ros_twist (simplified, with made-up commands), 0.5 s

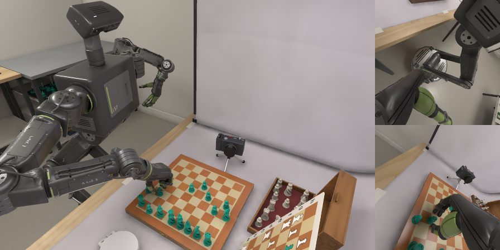R 355 -212 810, 1 0 -100, 39 92 0, 24, tips 15 27 124, 24 67 125, 7 66 126, -10 41 65, -21 39 60. L -16 346 856, -85 -20 -48, -49 63 60, 96, tips 15 12 123, 21 -106 124, 4 -106 125, -13 -107 122, -28 -104 102. Base. Camera 659 -722 1453, -30 78 -55, 94 34 -1

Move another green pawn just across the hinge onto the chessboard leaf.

right_twist: {linear: {x: 0.000, y: 0.000, z: -0.023}, angular: {x: 0.00, y: 0.00, z: 0.00}}
right_gripper: {position: 0.025}
right_thumb: {thumb_x: 0.000, thumb_y: 0.000, thumb_z: 0.000}
right_index: {index_x: 0.000, index_y: 0.000, index_z: 0.000}
right_middle: {middle_x: 0.000, middle_y: 0.000, middle_z: 0.000}
right_ring: {ring_x: 0.000, ring_y: 0.000, ring_z: 0.000}
right_little: {little_x: 0.000, little_y: 0.000, little_z: 0.000}
left_twist: {linear: {x: 0.000, y: 0.000, z: 0.000}, angular: {x: 0.00, y: 0.00, z: 0.00}}
left_gripper: {position: 0.096}
left_thumb: {thumb_x: 0.000, thumb_y: 0.000, thumb_z: 0.000}
left_index: {index_x: 0.000, index_y: 0.000, index_z: 0.000}
left_middle: {middle_x: 0.000, middle_y: 0.000, middle_z: 0.000}
left_ring: {ring_x: 0.000, ring_y: 0.000, ring_z: 0.000}
left_little: {little_x: 0.000, little_y: 0.000, little_z: 0.000}
cmd_vel: {linear: {x: 0.000, y: 0.000}, angular: {z: 0.000}}
